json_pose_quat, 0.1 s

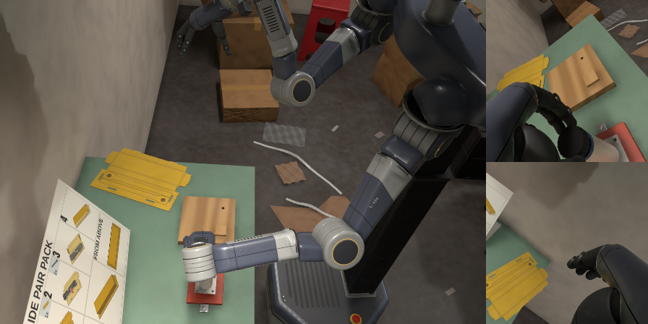R 541 -116 519, 0 0 -100, 100 0 0, 96, tips 15 -12 123, 21 106 124, 4 106 125, -13 107 122, -28 104 102. L 538 288 158, 0 -1 -100, 1 100 -1, 31, tips 15 -23 124, 23 -69 125, 6 -69 124, -10 -43 56, -22 -42 51. Base. Camera 546 842 1173, -9 -66 -75, -100 6 7
{"right": {"position": [0.541, -0.116, 0.519], "rotation": [0.000, 0.707, 0.707, -0.001], "gripper": 0.096, "thumb": [0.015, -0.012, 0.123], "index": [0.021, 0.106, 0.124], "middle": [0.004, 0.106, 0.125], "ring": [-0.013, 0.107, 0.122], "little": [-0.028, 0.104, 0.102]}, "left": {"position": [0.538, 0.288, 0.158], "rotation": [0.000, -0.004, -1.000, 0.004], "gripper": 0.031, "thumb": [0.015, -0.023, 0.124], "index": [0.023, -0.069, 0.125], "middle": [0.006, -0.069, 0.124], "ring": [-0.010, -0.043, 0.056], "little": [-0.022, -0.042, 0.051]}, "base": [0.000, 0.000, 0.000]}

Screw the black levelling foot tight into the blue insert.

{"right": {"position": [0.542, -0.116, 0.519]}, "left": {"rotation": [0.001, -0.003, -1.000, 0.004], "gripper": 0.017, "thumb": [0.015, -0.025, 0.124], "index": [0.023, -0.068, 0.125], "middle": [0.006, -0.068, 0.124], "little": [-0.021, -0.041, 0.051]}}
